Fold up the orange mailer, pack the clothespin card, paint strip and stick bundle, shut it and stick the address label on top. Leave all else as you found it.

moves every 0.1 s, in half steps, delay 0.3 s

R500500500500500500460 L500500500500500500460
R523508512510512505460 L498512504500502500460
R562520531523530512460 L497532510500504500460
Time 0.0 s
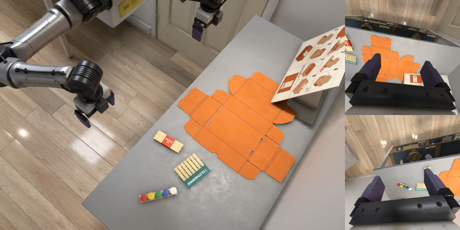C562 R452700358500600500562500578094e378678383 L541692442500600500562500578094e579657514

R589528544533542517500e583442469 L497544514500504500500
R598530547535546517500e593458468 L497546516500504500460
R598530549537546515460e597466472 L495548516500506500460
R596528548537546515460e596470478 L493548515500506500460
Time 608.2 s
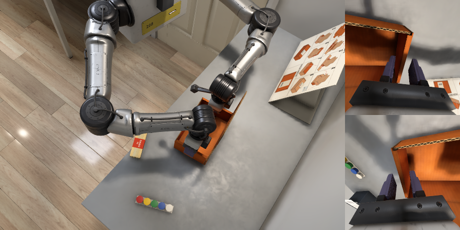C562 R531741344490598482550520584034e454696352 L559741391509598516549481585034e598692452

R467470515506448503500e482490498 L493468534497552508540e524478522
R460478519508440503500e448484500 L492478542497562508540
R454482520510436503500e444482501 L492486545499564508540
R454484520510434503500e444486503 L488490545499564508539
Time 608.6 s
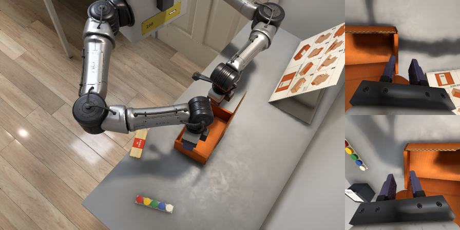C562 R527731346492598483532519593034e451692352 L558732394510599514566483574034e601687454

R454492522510434503500 L488494547499564508500
R454488522508436503500 L490490547499564510500
R454490522508436503500 L490492547499564510500
R454490520510436503500 L490494547497564508500
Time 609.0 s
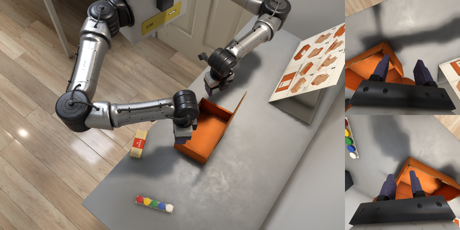C562 R518727350498599487485512598034e439689352 L556729404509599507593489535063e607684460

R454490520510436503500 L488494547497562508500
R454488522510436503500 L490492547499562508500
R454488522508436503500 L490492547499564510500
R462492517506450503500 L491494537499550508500
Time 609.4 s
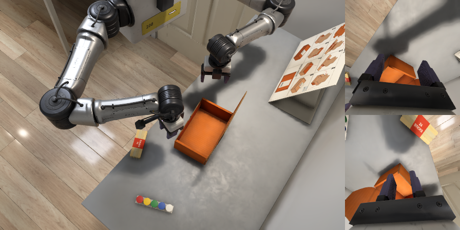C562 R508725355501600493441506581034e428689354 L554727414505600502599495488080e612685467

R481496508504476500500 L494498518500524504500
R498500502502494500500
R502500498 L502500498
hold
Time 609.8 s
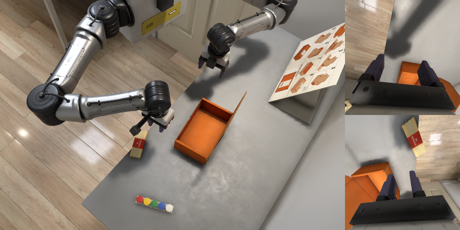C562 R500723359501600499414502551034e419688357 L552725423500600500587500450080e616687473

hold
hold
L500500496
R502498498 L501500494
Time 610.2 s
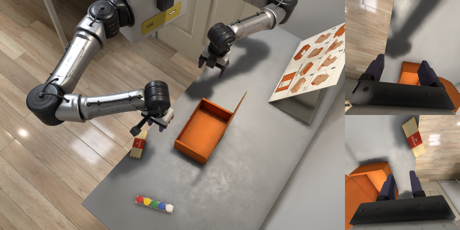C562 R500723359501600499414502551034e418688357 L552725423500600500587500450080e617687473

hold
hold
hold
B499499500
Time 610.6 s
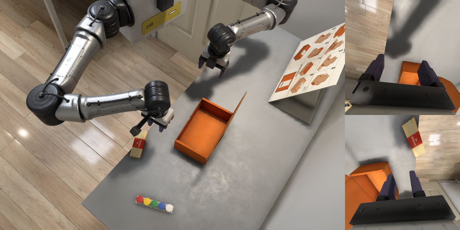C562 R500723359501600499414502551034e418688357 L552725422500600500587500450080e616687473

B491498500
B477496500
B463493500
B452491500
L494502503 B444490500
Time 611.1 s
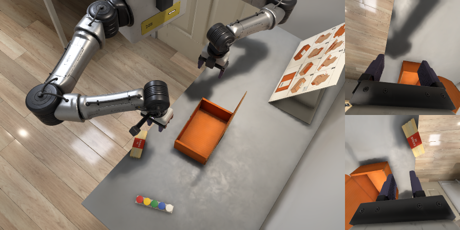C562 R499722359501600499414502551034e417688357 L551725423500600500587500450080e615687473

B440489500
B441488500
B445489500
B453492500
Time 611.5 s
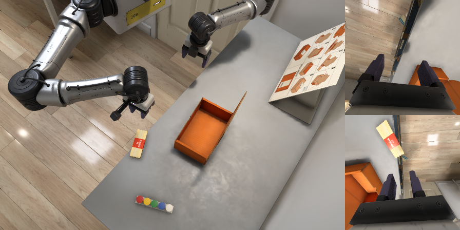C562 R481722374501600499414501551034e402688369 L533725437500600500587500450080e600687485

B463494500
B477495500
B491497500
hold
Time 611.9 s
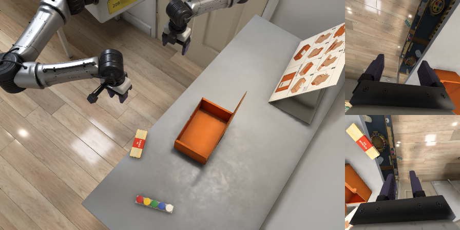C562 R462723388501600499414501551034e383688384 L514726452499600500587501450080e581687500

hold
hold
hold
hold
